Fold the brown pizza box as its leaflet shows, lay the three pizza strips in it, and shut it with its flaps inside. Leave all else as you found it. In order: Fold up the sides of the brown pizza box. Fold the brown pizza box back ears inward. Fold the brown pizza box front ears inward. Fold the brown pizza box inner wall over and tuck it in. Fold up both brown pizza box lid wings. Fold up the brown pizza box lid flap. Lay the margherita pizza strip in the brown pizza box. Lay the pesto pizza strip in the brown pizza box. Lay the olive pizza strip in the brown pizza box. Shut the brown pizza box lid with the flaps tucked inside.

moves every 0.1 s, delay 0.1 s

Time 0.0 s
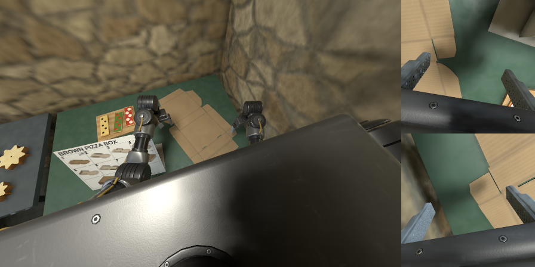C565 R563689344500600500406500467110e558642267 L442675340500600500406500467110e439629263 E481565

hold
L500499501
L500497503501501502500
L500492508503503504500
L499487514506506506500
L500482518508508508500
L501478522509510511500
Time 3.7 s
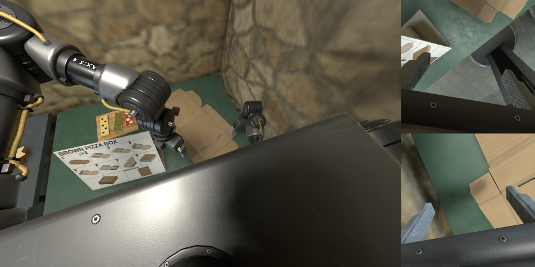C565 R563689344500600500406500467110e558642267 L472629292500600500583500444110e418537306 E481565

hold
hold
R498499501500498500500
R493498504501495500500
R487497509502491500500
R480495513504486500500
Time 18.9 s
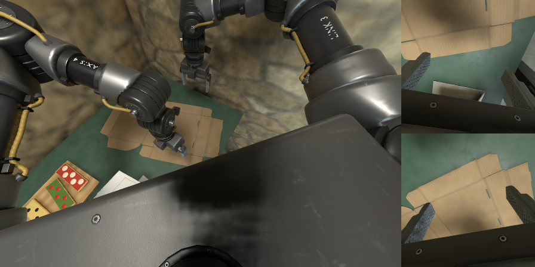C565 R494624367500600500592500461110e546530350 L472629292500600500582500443110e417537306 E481565

R498500500
hold
hold
hold
hold
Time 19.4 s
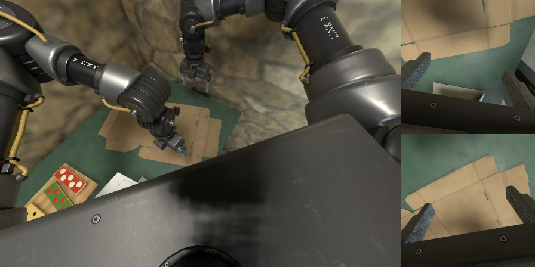C565 R494624367500600500592500461110e548530349 L472629292500600500583500443110e419537307 E481565

R497515505500496500492 L499512494500496500492e504500501
R491531510500492500479 L495526488500492500479e508510502
R488544514500490500500 L492537484500489500500e506526503
R487549516500488500474 L491541481500487500483
R487551517501487500500 L492544479500486500500
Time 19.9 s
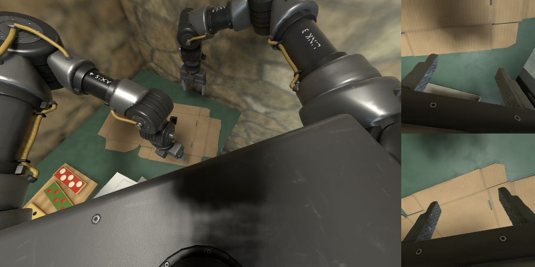C565 R491637372500600499596500471082e542538349 L470641287500600500589500454082e420542307 E481565

R487551517501488500493 L493543479500487500493
R489543514501490501500 L494535483500489500500
R491534510501491501500e480533492 L495528486500491500500
R495518506e490521495 L497515492
R498507502 L499505497
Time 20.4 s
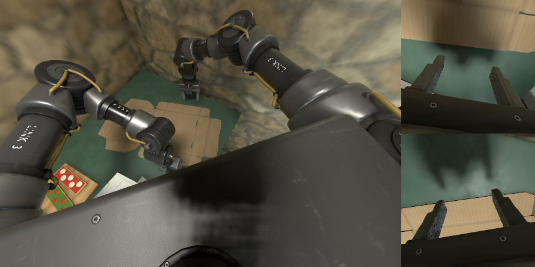C565 R485660379500600499600500490070e528557345 L467660278500600499596500473070e420563306 E481565

R500500501501500500500
hold
R500501500 L500502500
R501511500 L500512500
R501522500 L500521500
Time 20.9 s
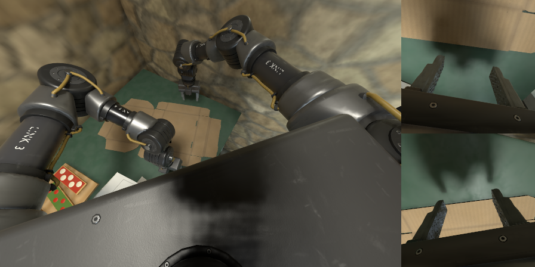C565 R485661379500600500600500491070e527559345 L466661278500600500596500473070e420564306 E481565

R501522499500500498500 L500521501500500499500
R499515499500500497500e486518490 L500515502500500497500
R499507497e492512495 L501507503
R499503494 L501502504
R499501492 L503500507500500499500
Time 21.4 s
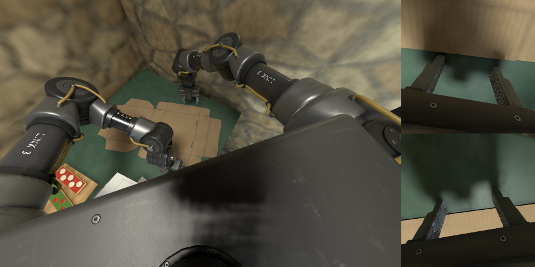C565 R485669378503600500600497491070e522568341 L467669279502600500596498473070e416572303 E481565

R500501491 L503500509
R499501492 L501501508500500500500
R498501493499499501500 L501501508501500502500
R498501493499498505500 L501500508503501505500
R498500493499498509500 L501499507504501507500
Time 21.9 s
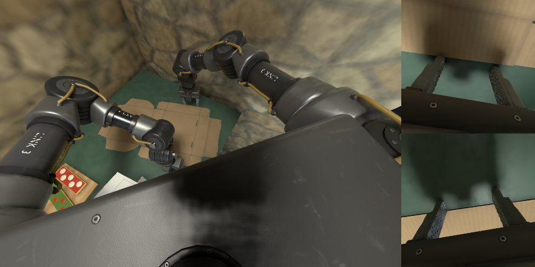C565 R485669377502600502599499489070e525567343 L467669281500600498597499475070e417571304 E481565

R498498493499498510500 L501497506504502509500
R498498493499498509500 L501497506504501509500
R497499491498502506500 L502498508504497505500
R497500489497507504500 L502500509504492502500
R497501491496509502500 L501500508504490501500
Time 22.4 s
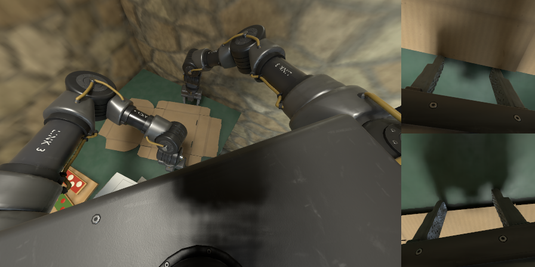C565 R485668377489599505598512484070e537566347 L467668281488599500597511479070e428570306 E481565

R498501495496508501500 L501500507504490500500
R498499493496506501500 L501498508504492500500
R497495491 L501494510
R496489488497502500500 L502488512503498499500
R495486485497501499500 L502486512503498498500
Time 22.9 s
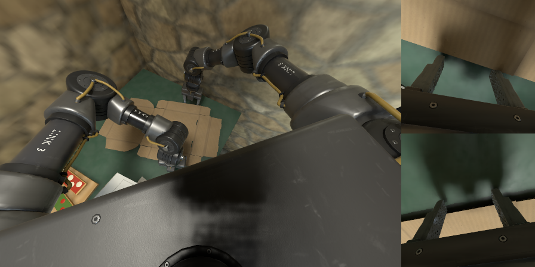C565 R486666377488599505596512475070e540565347 L468666280488599499599512488070e429570306 E481565

R494485480496499497500 L500494510503499497500e492491501
R494486479496498496500 L499506505502500496500
R494490477497497495500 L499510503502501495500
R494494477497497495500 L499509503501502495500
R494499477497498496500 L499507503501502495500
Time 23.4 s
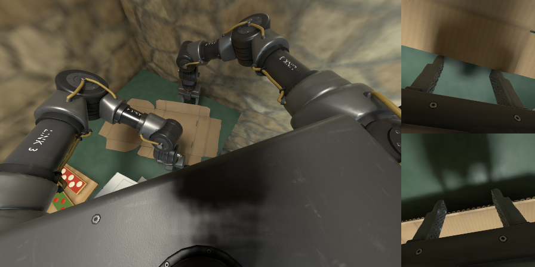C565 R484658370496600503598504480070e537559348 L468667282495600500599505484070e424569306 E481565

R494503477497499497500 L499506503501501495500
R495504477 L499503503
R495505477
R496506479
R497507481
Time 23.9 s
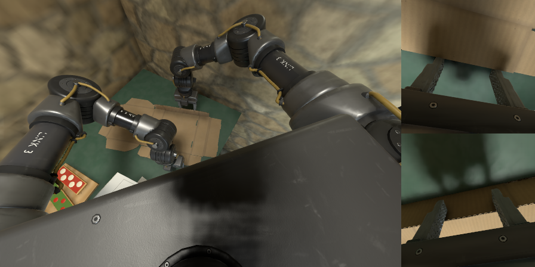C565 R482659359500600501598500482070e534559347 L467669282500600500598500482070e419571304 E481565

R497508484 L501500504
R497509488 L501498507500500500500
R498507492e496502499 L501492509
L502486510
L503482514
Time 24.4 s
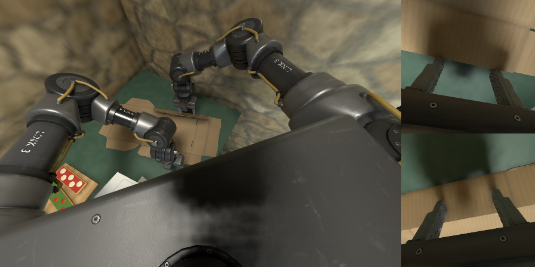C565 R481661354500600501598500482070e533561347 L468666283499600498598500482070e418570305 E481565

L503481517
L503483520
L504487521
L504493523
L504499524
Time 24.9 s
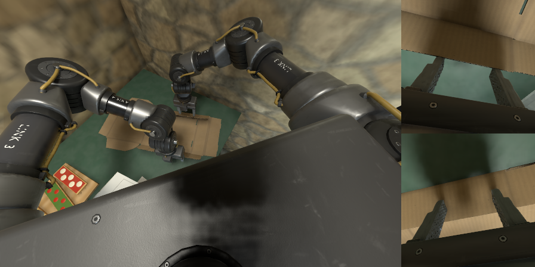C565 R481661354500600501598500482070e533561347 L469658290500600499598500482070e418561306 E481565

L504503525
L504506524
L504506520
L503507517
L502508515
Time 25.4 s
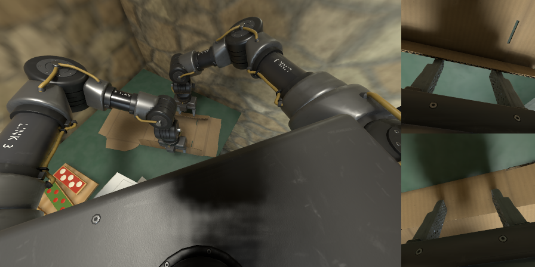C565 R481661354500600501598500482070e533561347 L471659300500600499598500482070e418560306 E481565

L502508513
R499504497 L501506509
R499505496 L501504505
hold
hold
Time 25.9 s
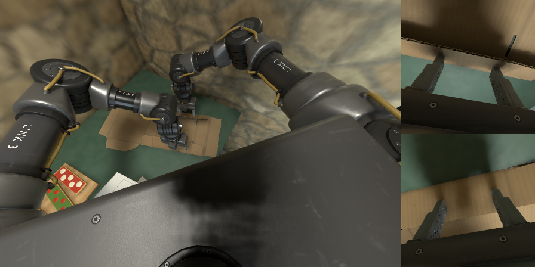C565 R481661354500600501598500482070e533561347 L471662304500600499598500482070e419562306 E481565

hold
hold
hold
hold
hold
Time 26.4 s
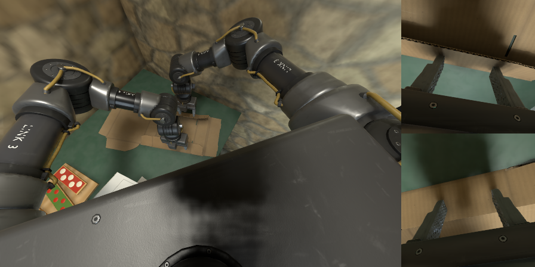C565 R481661354500600501598500482070e533561347 L472662304500600500598500482070e419562306 E481565

R507504492499501500500 L505502497501501500500
R516504486499503500500 L511502491500503500500
R529504478499506500500 L520502484500505500500e520502503
R538504472499508500500 L526502479500507500500
R543504468499509500500 L529501476500509500500
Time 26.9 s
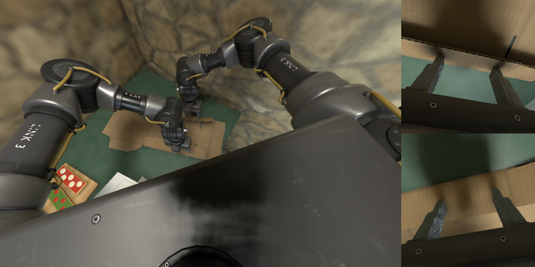C565 R489661348500600501597500476070e540561349 L477662299500600500597500476070e424562307 E481565

R541504469499508500500 L528501477500508500500
R533504474499506500500 L522502482501507499500
R523503483498505500500 L515500486501505499500
R516497498 L504494485
R512491513499501500500 L497489480
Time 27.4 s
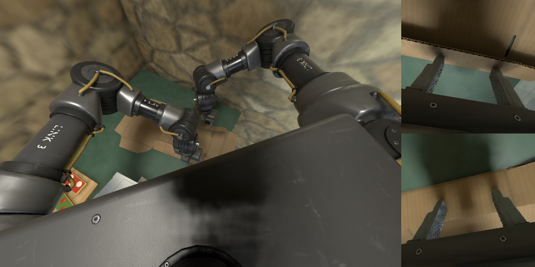C565 R505661337500600500594500465070e556563350 L488661289500600500594500465070e437565308 E481565

R510494522e513488502 L492493477
R509501525 L490500475
R509508525 L490508474
R509508524 L491509476
R507494516 L494494484
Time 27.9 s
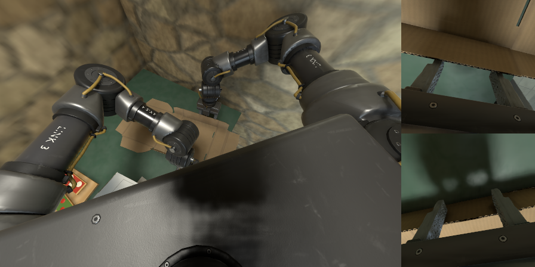C565 R511660348500600500594500465070e562560351 L484661276500600501594500465070e438566307 E481565

R503478507 L497476493
R500468503 L499469497
R500471500 L499473497
R500483500 L499483499
R500494501
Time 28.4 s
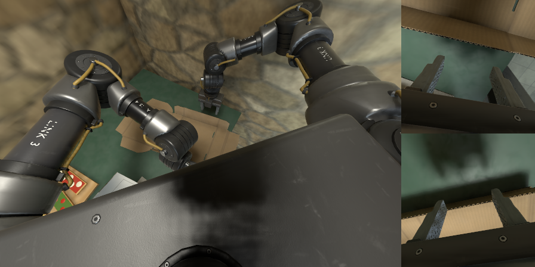C565 R512649351500600500594500465070e566553352 L482649273500600501594500465070e439559308 E481565

hold
hold
B499500500
L500500499 B490500497
B476500492
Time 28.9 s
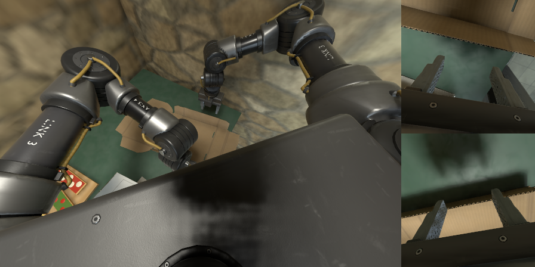C565 R512649351500600500594500465070e566552351 L482649273500600500594500465070e439557308 E481565

B465500487
B466500487
B476500490
hold
hold
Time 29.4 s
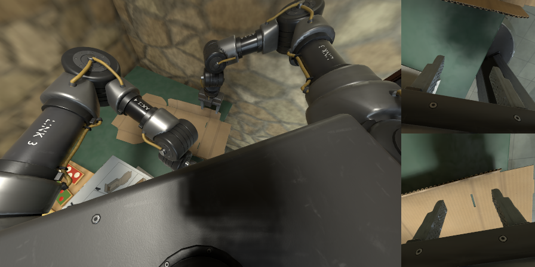C565 R511648353500600501594501465070e564552355 L482649274500600501594501465070e438557311 E481565

hold
hold
hold
hold
hold
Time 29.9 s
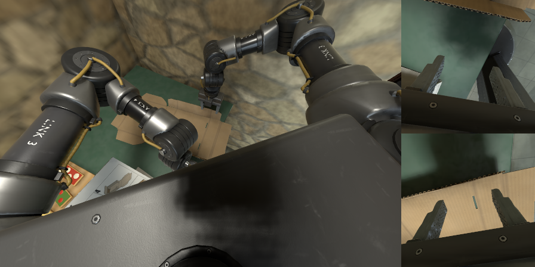C565 R512649352500600500594500465070e565552352 L482649273500600501594500465070e439557309 E481565

hold
R481501513499500502497 L482501511501500501496
R462500524498499503492 L464500520503499502492e463489500
R448500532498498504500 L449501528505498502500e448485498
R441501536498498505488 L442502532505498502495e439487493
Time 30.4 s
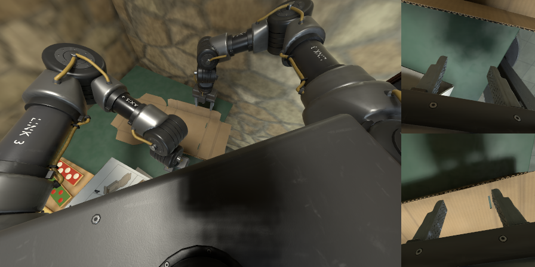C565 R501649358497600498594502465070e559553352 L472649279498600503594503465062e431555309 E481565

R440502538498499506500 L441501533505499502500e434490487
R443503536498499505497 L445502531505499502500e437493483
R452513529498499504500 L455514527505499502500
R460526523499499504500e435526473 L465528522504499502500
R475534513 L480536514
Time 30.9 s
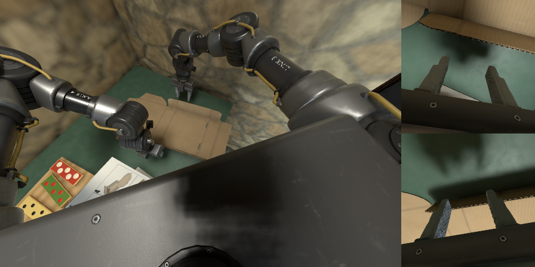C565 R474653375489599492594508467055e528558346 L445653295495599512594509468057e400552302 E481565

R488537505 L493537508501499501503
R498528500501500501500 L501525502
L503509500500500500497
hold
R500500499
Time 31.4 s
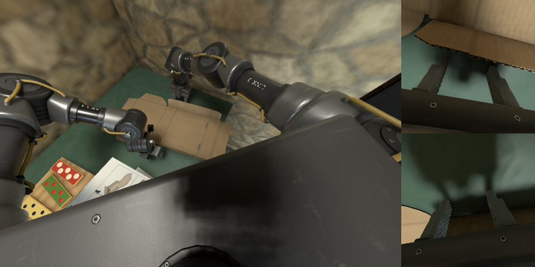C565 R469666377487599493594510468055e513571336 L442666297493599512595510469055e395564297 E481565

hold
hold
hold
hold
hold
